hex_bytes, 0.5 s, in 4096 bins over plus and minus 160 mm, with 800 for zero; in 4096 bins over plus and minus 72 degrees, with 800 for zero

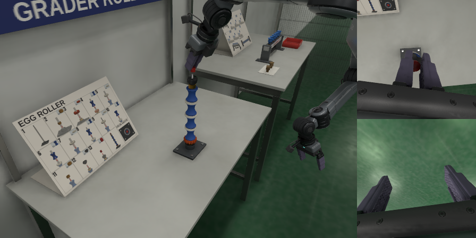R 625 810 881, 40 91 -7, -38 24 89, 94. L 47 329 859, -32 89 33, 72 0 69, 17. Base. Camera 1450, 0 55 84, 100 0 0

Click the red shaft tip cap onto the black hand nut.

8008008008008008000007DC8008707F07F5809FFF800800800
